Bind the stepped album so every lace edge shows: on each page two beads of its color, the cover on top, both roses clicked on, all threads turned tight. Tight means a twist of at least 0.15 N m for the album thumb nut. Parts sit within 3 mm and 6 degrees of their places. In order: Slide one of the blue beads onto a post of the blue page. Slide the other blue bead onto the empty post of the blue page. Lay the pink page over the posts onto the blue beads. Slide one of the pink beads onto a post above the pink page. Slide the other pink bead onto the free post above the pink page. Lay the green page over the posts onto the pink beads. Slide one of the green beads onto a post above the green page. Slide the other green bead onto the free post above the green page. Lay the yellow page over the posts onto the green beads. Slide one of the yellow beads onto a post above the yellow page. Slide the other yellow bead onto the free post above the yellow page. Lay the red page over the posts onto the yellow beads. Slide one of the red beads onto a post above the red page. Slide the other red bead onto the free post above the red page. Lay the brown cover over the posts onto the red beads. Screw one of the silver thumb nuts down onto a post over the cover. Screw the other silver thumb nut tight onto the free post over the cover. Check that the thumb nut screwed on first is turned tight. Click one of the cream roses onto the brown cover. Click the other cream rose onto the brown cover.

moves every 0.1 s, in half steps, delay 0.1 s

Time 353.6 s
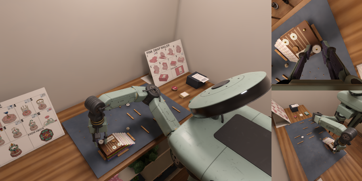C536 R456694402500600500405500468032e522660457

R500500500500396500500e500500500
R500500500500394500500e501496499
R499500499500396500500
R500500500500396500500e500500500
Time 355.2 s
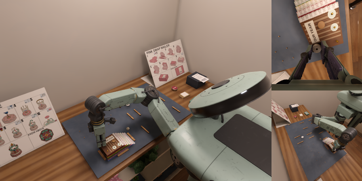C536 R456694402500600500534500406024e520664458

R500500500500502500496
R500500500500534500500
R500500500500576500500
R500500500500598500500
R500500500500604500500e522454490
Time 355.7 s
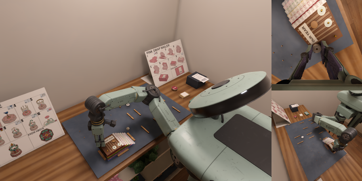C536 R456694402500600500497500400024e522661457

R499500499500602500500
R499500499500602500500
R499500499500604500500e510482495
R500500500499604501500e503500500
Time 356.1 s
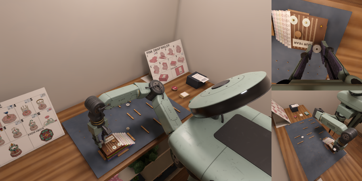C536 R456694402501600500428501431024e526651455

R499500499499604501500e501502501
R499500499500604500500e497508503
R499500499500602500500e500500500
R499500499499602501500e501500501
